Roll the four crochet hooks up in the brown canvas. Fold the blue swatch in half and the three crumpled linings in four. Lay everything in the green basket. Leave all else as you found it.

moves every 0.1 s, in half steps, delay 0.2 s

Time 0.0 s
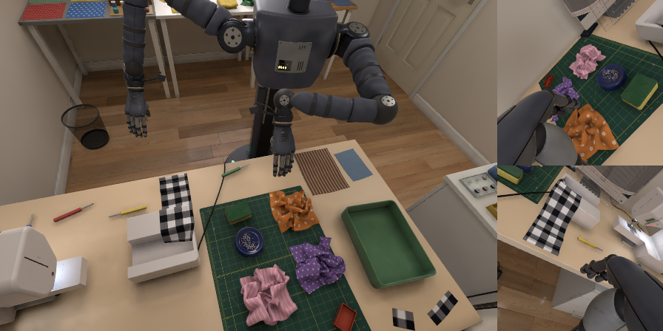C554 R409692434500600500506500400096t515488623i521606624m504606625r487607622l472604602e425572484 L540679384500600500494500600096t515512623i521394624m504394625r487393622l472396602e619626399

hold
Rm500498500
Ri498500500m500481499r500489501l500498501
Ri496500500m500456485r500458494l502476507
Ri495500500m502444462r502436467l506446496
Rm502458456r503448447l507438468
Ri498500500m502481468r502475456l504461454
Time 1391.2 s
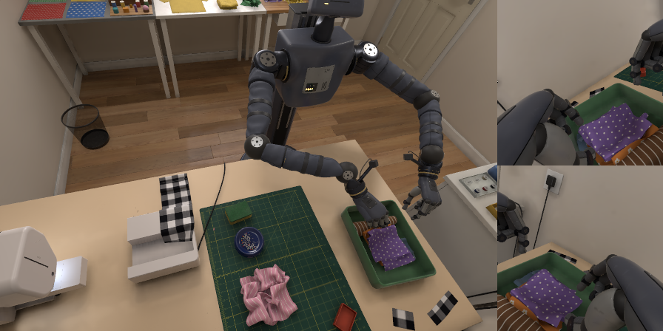C554 R630696335542590486543467416022t515521624i515573625m506544574r490540566l479539559e522664388 L666696345474590466497535594022t515478624i515427626m507456575r490459566l478461559e707659459

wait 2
L500500500
hold
R502500499
R503502496
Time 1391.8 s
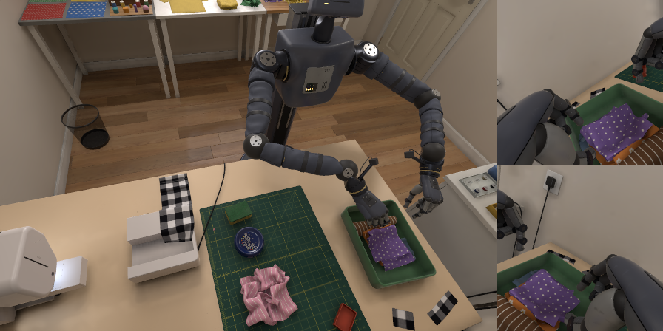C554 R630694336541590485543467416022t515521624i515573625m506544574r490540566l479539559e522664387 L666695345475591466497534594022t515478624i515427626m507456575r490459566l478461559e707658459

R507502492
R510504486498500501500
R512508480496500500500
R515512476496500500500
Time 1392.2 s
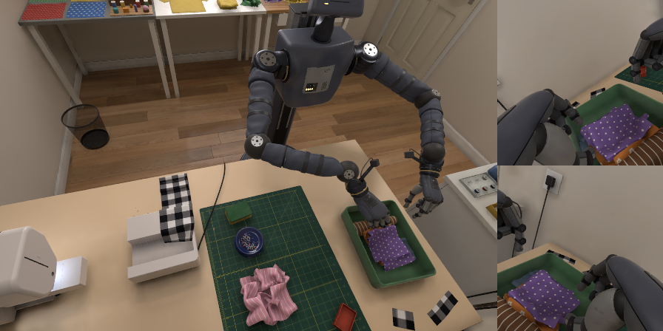C554 R631695334541590485543466416022t515521624i515573625m506544574r490540566l479539559e524664387 L666694345475591466497534594022t515478624i515427626m507456575r490459566l478461559e707658459

R517514476496500500500
R516514474496500500500
R516516474496500500500
R517518476495500498500
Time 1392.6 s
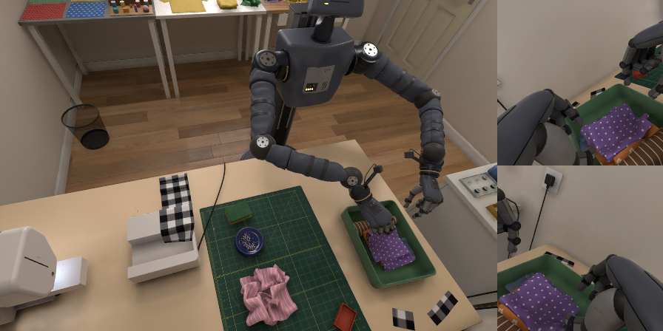C554 R634698328541589482543464417022t515521624i515573625m506544574r490540566l479539559e529665387 L666695345475591466497534594022t515478624i515427626m507456575r490459566l478461559e707658459

R517520476495500498500
R515520476496502500500
R514522479496502500500
R514524479494502501500
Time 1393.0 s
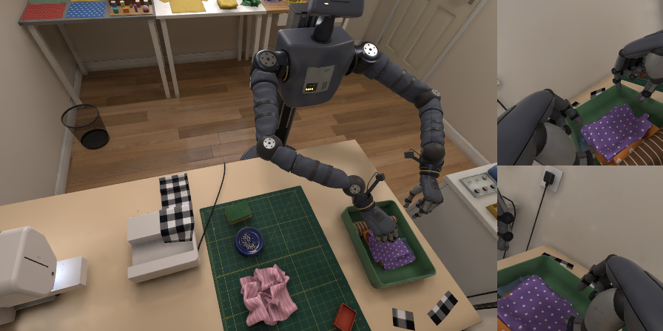C554 R638702323541589479543461419022t515521624i515573625m506544574r490540566l479539559e535666388 L666695345475591466497534594022t515478624i515427626m507456575r490459566l478461559e707658459

R513526482493500499500
R514526484495500498500
R511528483496502500500
R510530486496500500500
